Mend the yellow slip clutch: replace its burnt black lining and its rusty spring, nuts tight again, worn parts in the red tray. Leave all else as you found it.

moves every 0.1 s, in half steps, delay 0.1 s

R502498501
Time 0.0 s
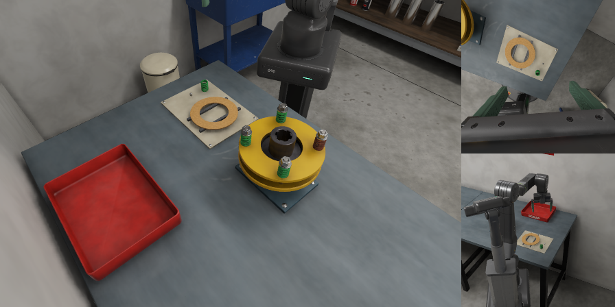C550 R474571422500600500406500535110e548487472

B501503497
R502500501 B504511489
B508523477
B512534466
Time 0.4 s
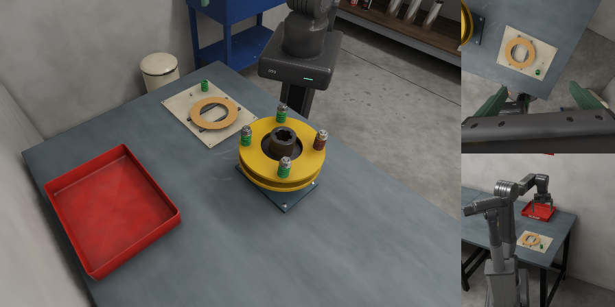C550 R474571422500600500407500538110e549487471

B516543457
B520550450
B522556443
B524559439
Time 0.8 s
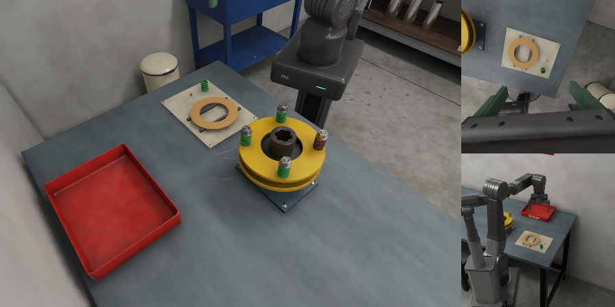C550 R480571421500600500413500550110e559487461

B524561438
B524560439
B523557441
B521552445
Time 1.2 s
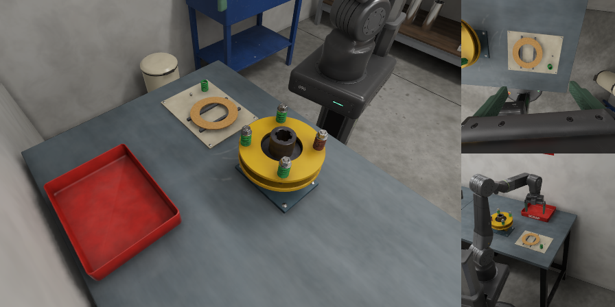C550 R487571419500600500424500565110e572487444

B518546453
B515538462
B511528471
B506517482
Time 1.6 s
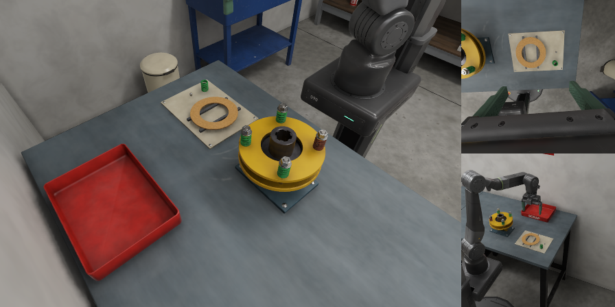C550 R491571417500600500433500575110e579487429

hold
hold
hold
hold
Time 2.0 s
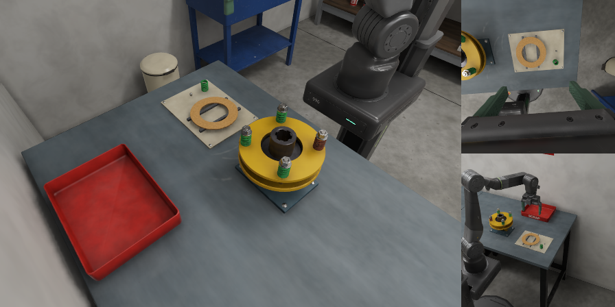C550 R491571417500600500435500576110e580487426

hold
R517502484
R534506465
R554512441
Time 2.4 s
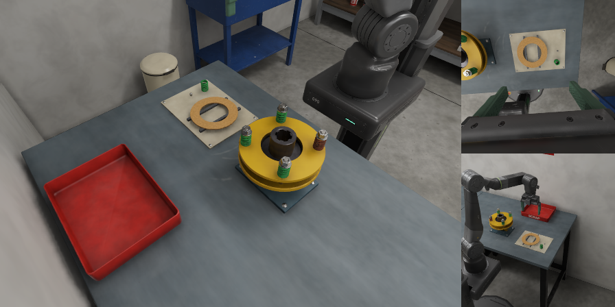C550 R495572414500600500435500576110e583486426

R568514426
R578516415
R579518411500502500500
R579518411
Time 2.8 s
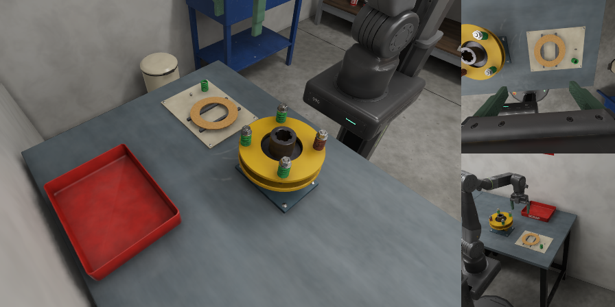C550 R508575399500600501435499576110e590485426

R579518411
R579518411
R579518413
R578518415
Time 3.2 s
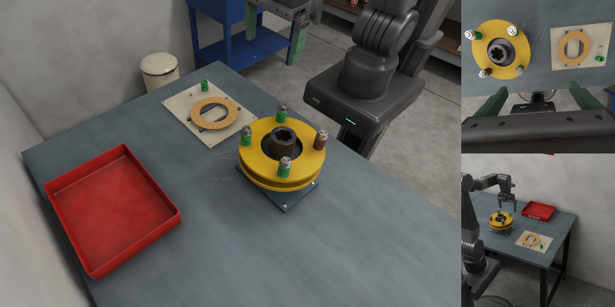C550 R527579377500600501436499576110e596485426

R571516421498502499500
R554514437
R537510458
R518504480
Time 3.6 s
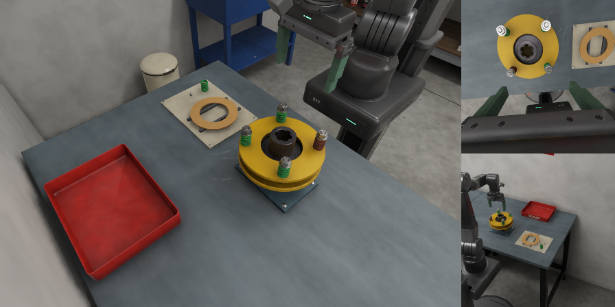C550 R538582364499600501436499577110e597485424

R505500494
hold
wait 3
R501498503
hold
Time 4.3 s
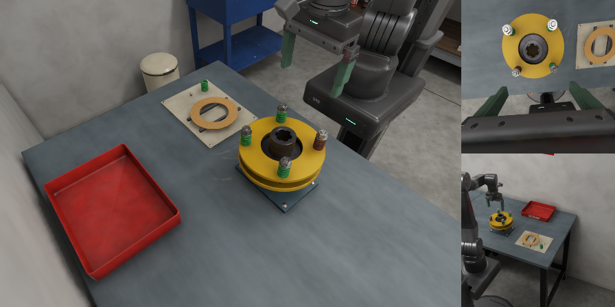C550 R539582362500600500436500577110e597485423

hold
hold
R505504494500522500500
R511512485500548500460
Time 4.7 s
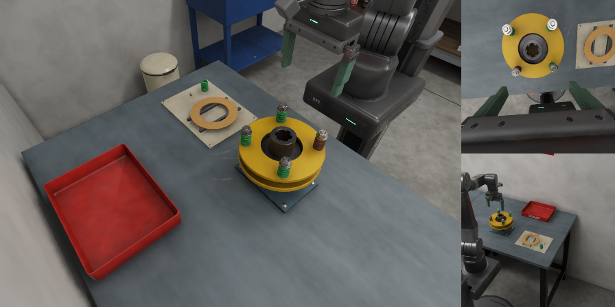C550 R539582362500600500438500578110e597485423

R517522479500574500460
R517528479500592500460
R517532479500600500500
R518532480500602500500
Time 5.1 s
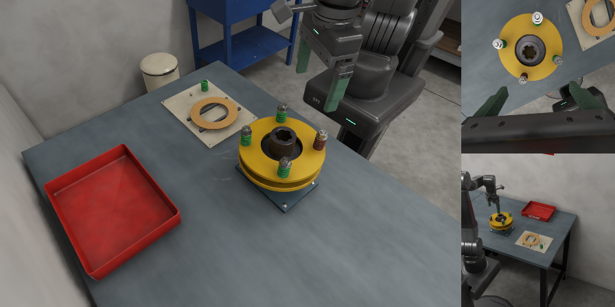C550 R542587358500600500482500598110e596485420

R518532480500604500460
R516532481500604500460
R516532481499602502462
R516534481499600502500
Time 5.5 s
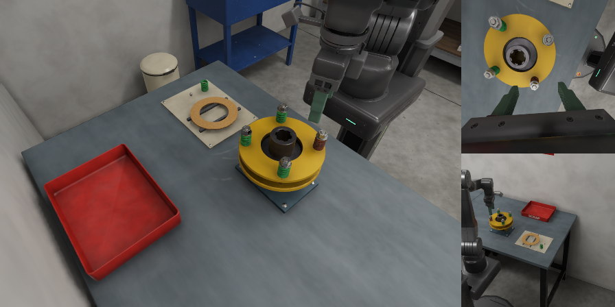C550 R546594354500600501556499583070e594486415

R515532483498596499500
R512528484498586499500
R508516493500554500500
R503504499
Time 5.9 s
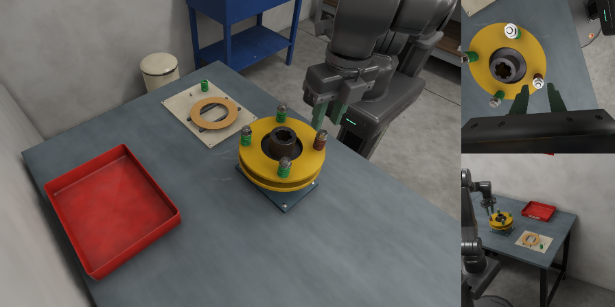C550 R549601350500600500596500527032e593487409

hold
hold
hold
R499510502500502500500
R499522502500504500500
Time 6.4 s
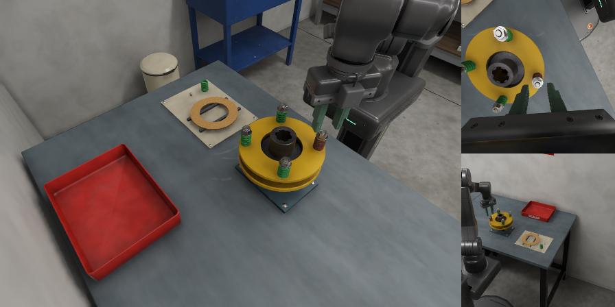C550 R549602349500600500598500519032e593487409

R499526502500506500500
R499522502
R499512502
hold
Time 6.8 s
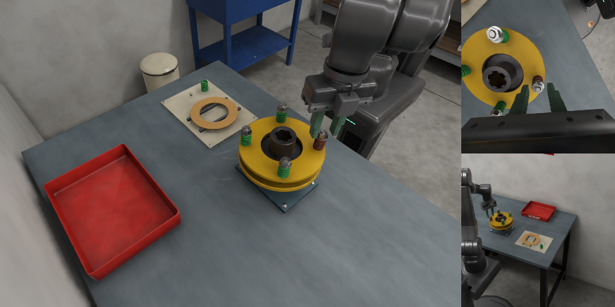C550 R549606349500600501599500516032e591488406

hold
R501500503500502500476
hold
hold
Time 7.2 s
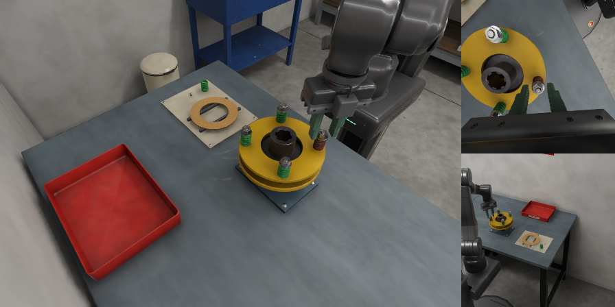C550 R549607349500600501599500515032e591488405

hold
hold
hold
R502498501498452499500
R502498501498402499500
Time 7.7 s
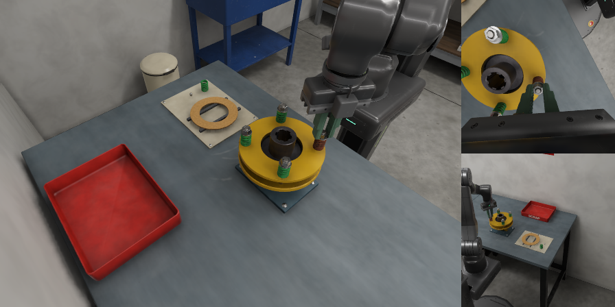C550 R549607349500600501598500519016e591488406

R502498501500384500500
R500498500500382500500
R500498500500382500500
R500498500500384500500
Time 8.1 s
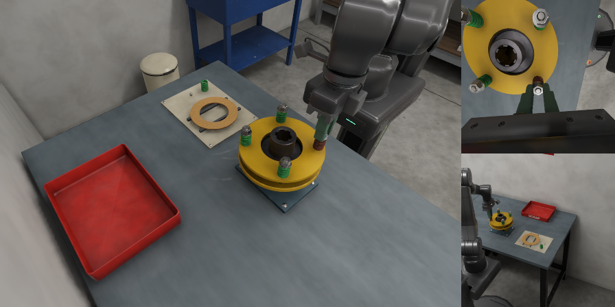C550 R549607349500600500559500581016e591488406

R500498500500384500500
R500498500500382500500
R500498500500382500500
R500498500500384500500
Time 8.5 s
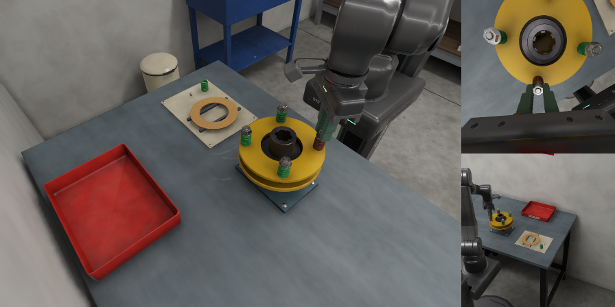C550 R549607349500600500476499597016e591488406

R500498500500384500500
R500498500500382500500
R500498500500382500500
R500498500500384500500
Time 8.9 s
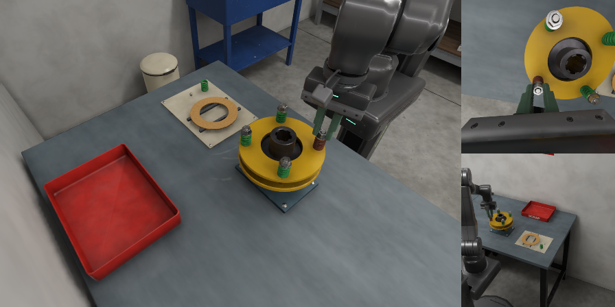C550 R549607350499600500406499534016e591488406

R500498500500384500500
R500498500500384500500
R501498498501382498500
R501498498501382498500
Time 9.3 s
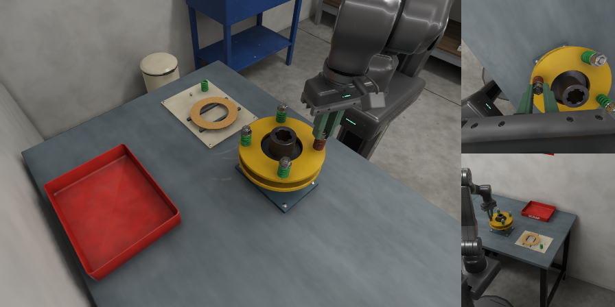C550 R549607350499600500408499460016e591488406

R501498498500384500500
R502498501498384499500
R502498501498382499500
R502498501500382500500
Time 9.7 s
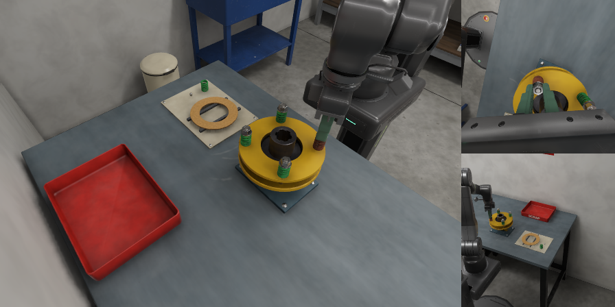C550 R549607349500600500472500404016e591488406

R502498501500384500500
R502498501500392500510
R502498501500432500509
R502498501498474499500
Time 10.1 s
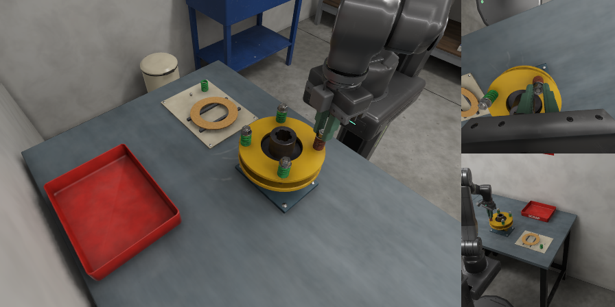C550 R549607349500600500554500416016e591488406

hold
hold
hold
R499500502500510500500
